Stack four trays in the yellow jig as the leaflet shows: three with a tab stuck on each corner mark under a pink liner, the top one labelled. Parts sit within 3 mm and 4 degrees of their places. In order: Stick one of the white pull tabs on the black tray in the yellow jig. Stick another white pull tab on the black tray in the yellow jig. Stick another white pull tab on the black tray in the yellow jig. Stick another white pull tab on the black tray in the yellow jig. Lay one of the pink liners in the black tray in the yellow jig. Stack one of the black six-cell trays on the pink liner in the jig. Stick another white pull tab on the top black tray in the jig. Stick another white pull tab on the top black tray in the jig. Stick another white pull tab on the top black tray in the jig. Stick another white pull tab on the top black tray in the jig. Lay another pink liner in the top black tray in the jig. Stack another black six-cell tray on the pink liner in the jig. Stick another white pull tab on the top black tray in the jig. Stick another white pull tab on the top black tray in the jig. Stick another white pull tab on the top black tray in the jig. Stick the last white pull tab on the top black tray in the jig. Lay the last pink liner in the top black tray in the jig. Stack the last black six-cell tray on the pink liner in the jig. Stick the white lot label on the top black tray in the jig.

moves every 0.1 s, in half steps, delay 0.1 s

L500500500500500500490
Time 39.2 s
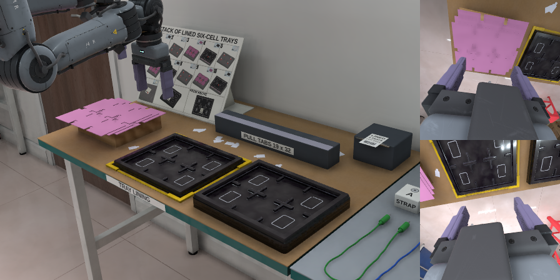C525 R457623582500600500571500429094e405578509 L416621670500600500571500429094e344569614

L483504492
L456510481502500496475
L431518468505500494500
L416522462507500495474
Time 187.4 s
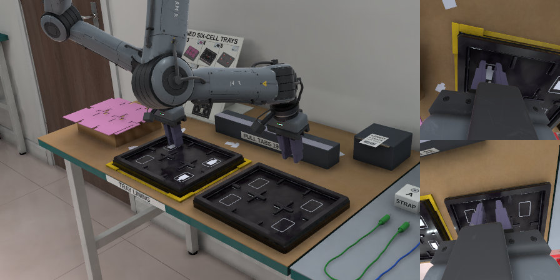C525 R543663557515598514571500429025e473586494 L463682629510599510571500429019e384588655

L501506506
hold
L502506504
hold
L502506504502500500510
hold
L502506502500498500500
hold
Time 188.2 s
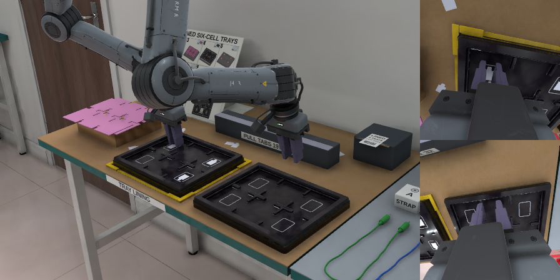C525 R543663558515598514571500429025e473586494 L463682629510599510571500430019e385588655

L502508502
L502510498
L500510498
L500508496
L501508494
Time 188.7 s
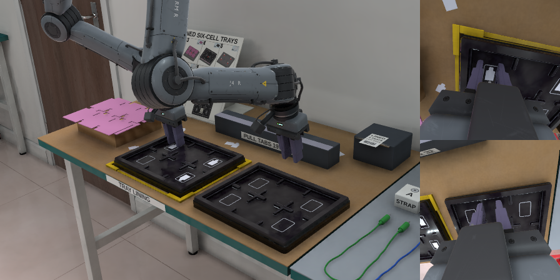C525 R543663558515598514571500429025e473586494 L463682629509599510571500430029e385588655

hold
L499504494
L499500494
L497496494
L487494487
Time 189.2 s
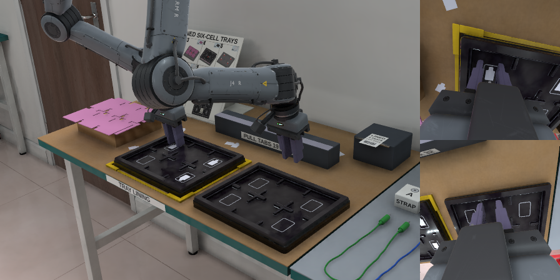C525 R543663558515598514571500429025e473586494 L463682628510599510571500430029e384588655

L478494479
L482498484
hold
hold
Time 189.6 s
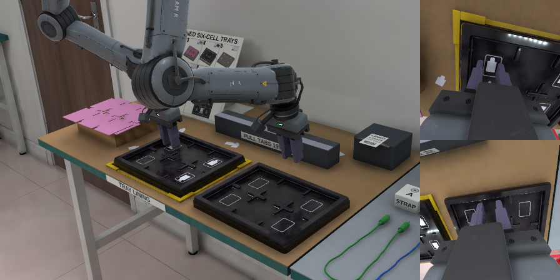C525 R543663557515598514571500429025e473586494 L460681625510599510571500430029e382587655

L500500500500500500484
hold
hold
hold
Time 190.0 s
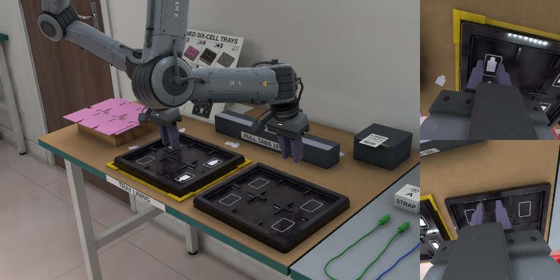C525 R543663558515598514571500429025e473586494 L460681625510599510571500430029e382587655

hold
hold
L502502500498500502500
L504506500489500511500
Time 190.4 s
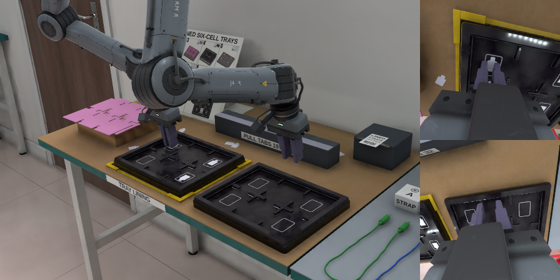C525 R543663558515598514571500429025e473586494 L460681625509599510571500430013e382587654

L502512500482500518500
L498516500486500515500
L496516500
hold
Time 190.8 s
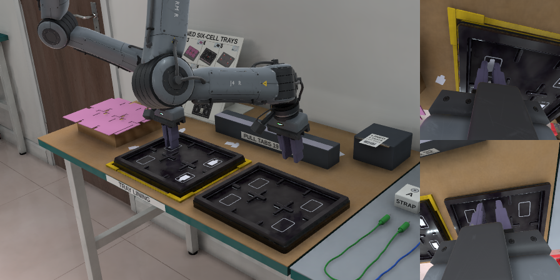C525 R543663558515598514571500429025e473585494 L460682625500600501571500430013e384591645

hold
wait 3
L496506500
L496498496500500500504
L502490480
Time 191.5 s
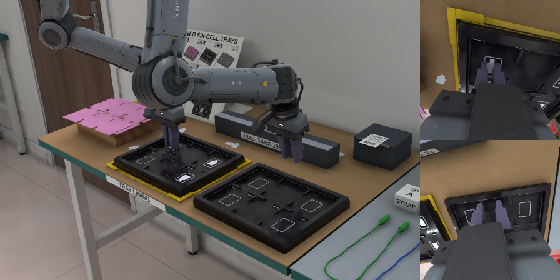C525 R544663558515598514571500429025e473586494 L460682625500600501571500430013e383591645

L512484463
L520488444
L519500438e528508487
L511510459e525504497
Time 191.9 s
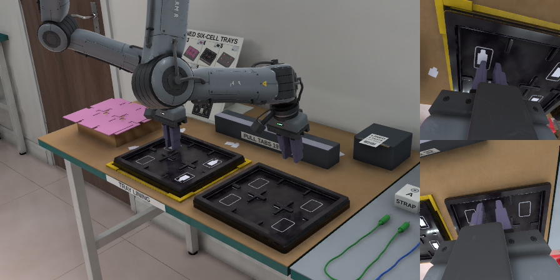C525 R543663558515598514571500429025e473586494 L462680616500600500571500430017e387593642

L505514491e516502504
L500514502
L500510500
hold
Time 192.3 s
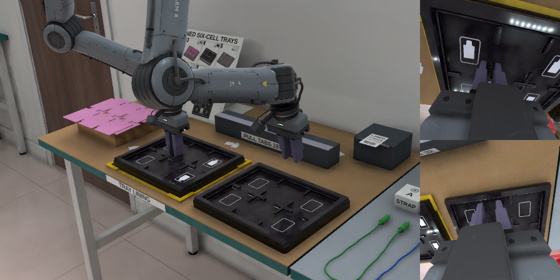C525 R543663558515598514571500429025e473586494 L463682613500600501571500430017e388593642

L500506498500502500497
hold
L500506498500500500500
L498506500500500500497
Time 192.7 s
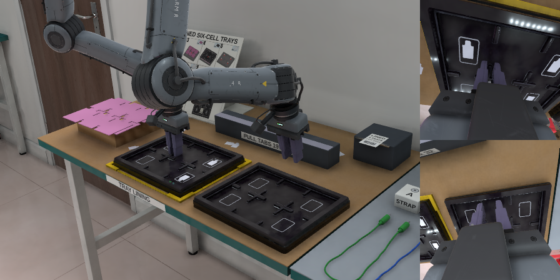C525 R543663558515598514571500429025e473586494 L464682612500600500571500429013e389593642

hold
L498506500500500500497
hold
hold
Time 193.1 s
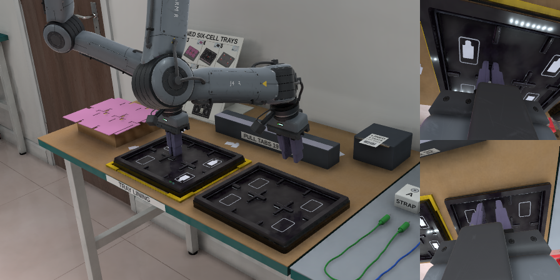C525 R544663558515598514571500429025e473586494 L464682612500600500571500429008e388593642

hold
L496506500
hold
L492506501
hold
hold
L492506499
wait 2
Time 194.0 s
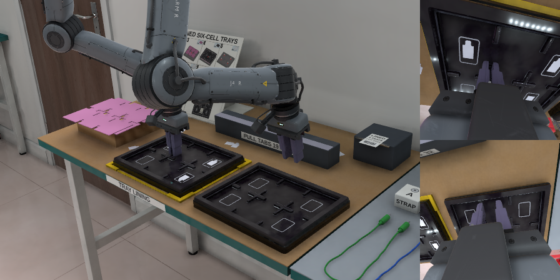C525 R544663558515598514571500429025e473586494 L463682612501600500571500429008e388593642

L490506501
L488504501
hold
L494502501500500502500
hold
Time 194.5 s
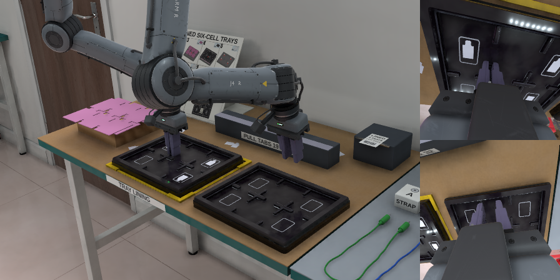C525 R544663558515598514571500429025e473586494 L462682613500600500571500429008e387593642

hold
hold
L498502502
L500502500
L502502500
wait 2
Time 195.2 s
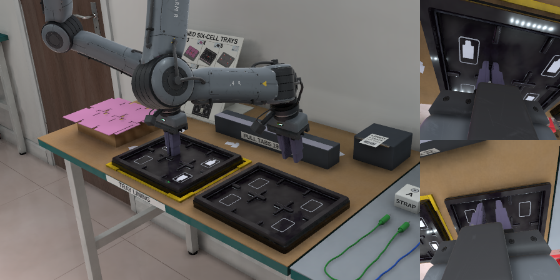C525 R543663558515598514571500429025e473586494 L462682613500600500571500429008e387593642

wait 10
L504500500
hold
L506500499
hold
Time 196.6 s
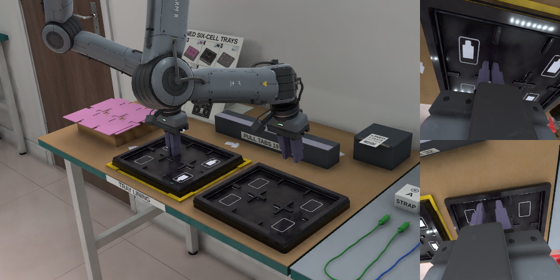C525 R543663558515598514571500429025e473586494 L463682613499600500571500429008e388593642

L504498500
hold
hold
L500502498
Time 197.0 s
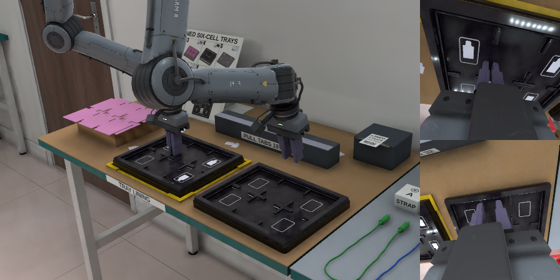C525 R543663558515598514571500429025e473586494 L463682613499600500571500429008e388593642

L500502498500500500512
hold
hold
hold
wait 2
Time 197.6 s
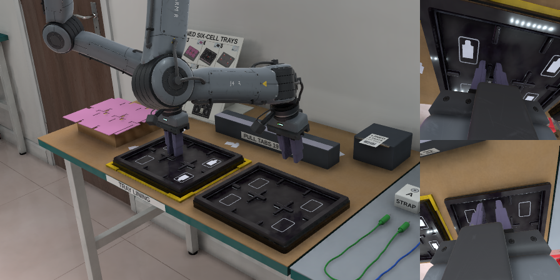C525 R543663558515598514571500429025e473586494 L463682613500600500571500429019e388593642

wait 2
R507498509500510500503 L500488500
R516494518500520500500 L498474502500500500519
R521494525500528502500 L491468509502500500500
R527494527500534502500 L482466520504500498500
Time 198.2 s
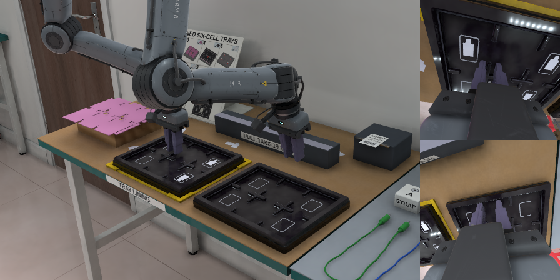C525 R546662560516598513563500422025e473588499 L463678613500600500571500429019e385593640

R527494529500536500500 L462462538505500494500
R527494529498538500500 L444462554507498493500
R525496529498538502500 L432462565509498493500e427456562
R527494531500538502500 L432464569509498491500
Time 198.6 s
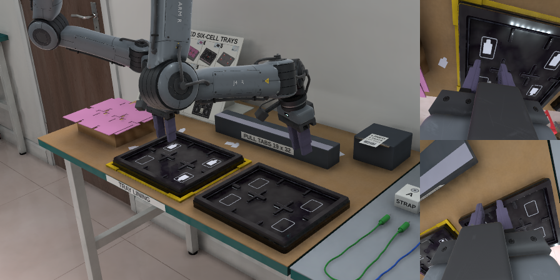C525 R552661566518598507539500408028e476592507 L453670622504600505571501430038e371587649

R529492531500538500500 L432470569509498491500
R527494529500536500500 L430478567509498493500
R529494527500536500500 L428486570511498491500
R527494527500538502500 L425492574511498491500
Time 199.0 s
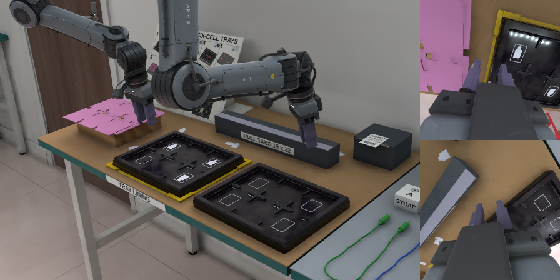C525 R558660572518598502511500401028e483594513 L439664638510599512572501431038e357570666

R527494529500538502500 L421494578511496491500
R527494529500536500500 L423496576511496489500
R529494527500536500500 L423494574511498489500
R527494527500538502500 L426494572511498491500
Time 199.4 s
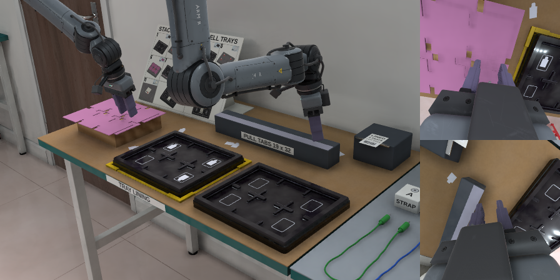C525 R564659579517598497482500402028e491595519 L422663655517596520574501433038e347551674

R527494531500538502500 L439496562509498493500
R527494531500536500500 L457498543507500495500
R529494527500536500500 L477498522
R527494527502536502500
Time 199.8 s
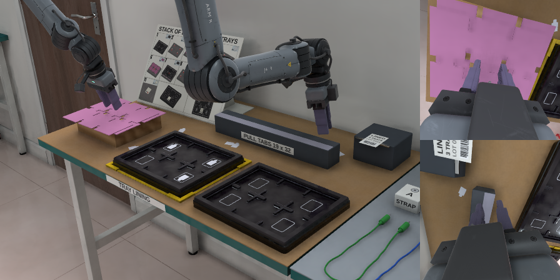C525 R570657585515599492455500411028e499595527 L410662667522594526575501433038e343542676

R527496529502538502500
R527498529500538500500
R527500527500536500500
R527500527502536500500
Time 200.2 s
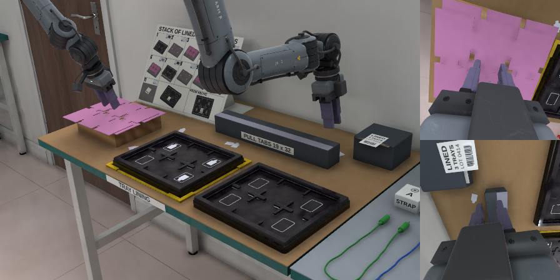C525 R577657592511599489431500427028e506594536 L410662667522594526575501433038e343542676

R525504529502534500500
R525510527500532500500
R522522523500528500500
R516536516500522500500
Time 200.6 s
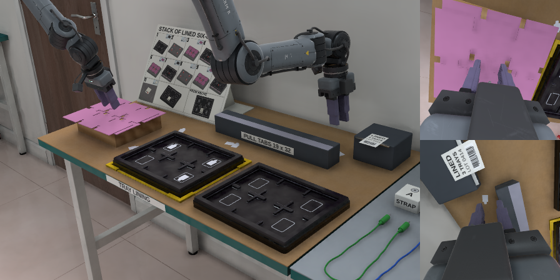C525 R582659597508599488415500448028e512592545 L410662667522594526575501433038e343542676

R509564511502514500500
R505586507502506500500
R502580504500504500500
R502558502
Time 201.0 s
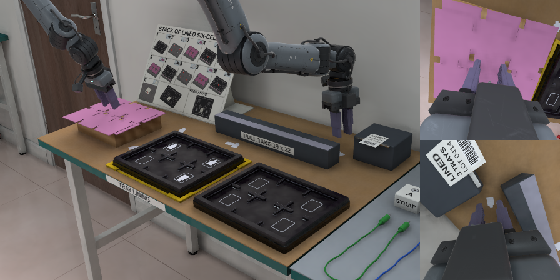C525 R584674599505599487410499456028e516589554 L410662667522594526575501434038e343542676

R502530500
hold
hold
hold
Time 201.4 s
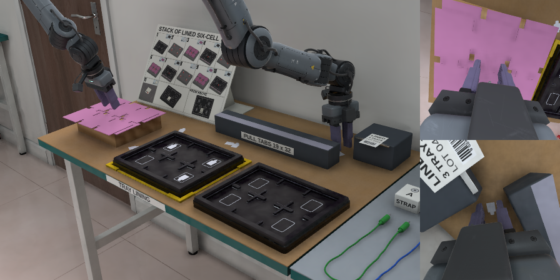C525 R585679600506599487410500457028e517588556 L410662667522594526575501433038e343542676

R500518500500502500500
R500534500
R500526502
R500514502
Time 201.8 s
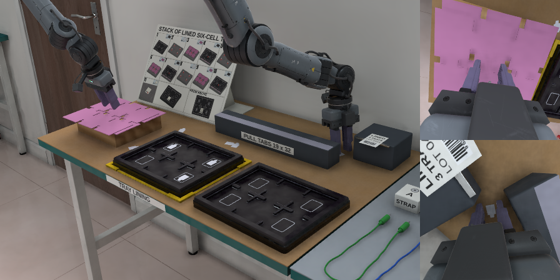C525 R584684600505599487409499458028e519586559 L410662667522594526575501433038e343542676

L500500500
hold
R498502500500500500497
hold
hold
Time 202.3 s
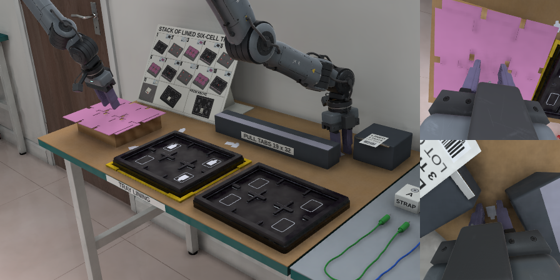C525 R585685600506599487409500458028e519586559 L410662667522594526575501433038e343542676

hold
R498502500500500500497
hold
R498502500500500500497
